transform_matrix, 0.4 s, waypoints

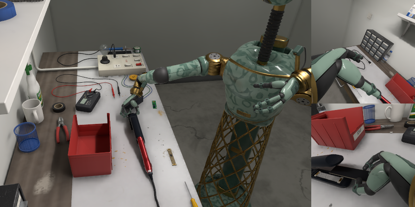R 292 -465 29, 44 63 -64, 68 -70 -22, 15, tips 14 20 91, 14 57 92, 5 37 54. L 380 59 415, 23 -87 -43, -94 -32 15, 81, tips 13 10 103, 18 -89 104, 3 -89 105. Camera 1100 151 839, -70 -42 -58, -55 84 5
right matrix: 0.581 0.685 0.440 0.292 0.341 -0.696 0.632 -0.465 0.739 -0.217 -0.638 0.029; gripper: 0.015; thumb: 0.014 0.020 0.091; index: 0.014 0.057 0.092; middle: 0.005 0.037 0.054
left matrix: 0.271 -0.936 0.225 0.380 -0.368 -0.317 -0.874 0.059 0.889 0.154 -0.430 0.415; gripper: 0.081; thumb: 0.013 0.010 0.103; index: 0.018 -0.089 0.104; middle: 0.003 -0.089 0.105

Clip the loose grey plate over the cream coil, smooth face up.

right matrix: 0.589 0.686 0.426 0.307 0.339 -0.689 0.640 -0.431 0.733 -0.233 -0.639 0.026; gripper: 0.000; thumb: 0.014 0.023 0.089; index: 0.015 0.052 0.090; middle: 0.005 0.038 0.054
left matrix: 0.271 -0.936 0.225 0.382 -0.368 -0.317 -0.874 0.061 0.890 0.154 -0.430 0.414
